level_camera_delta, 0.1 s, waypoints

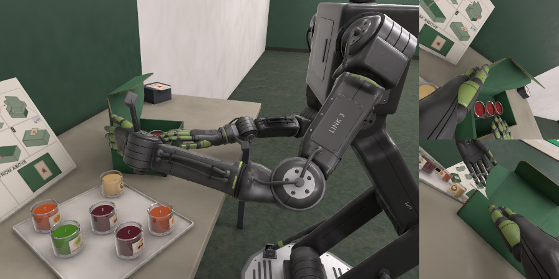R -69 473 872, -61 79 -8, -77 -61 -16, 30, tips 56 104 75, 27 145 95, 4 153 102, -17 145 97, -40 123 84. L -165 311 750, 31 14 94, 93 -24 -27, 30, tips 55 -104 74, 26 -145 95, 4 -153 102, -18 -145 97, -39 -121 88. Base. Camera 1257, 1 42 91, 100 -2 0

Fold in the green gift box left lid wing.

R503518499500500494497t500500500i502491509m500500500r500500500l503492509 L525493565499487498498t500500500i501503503m500500499r500500500l500498497 B500500500
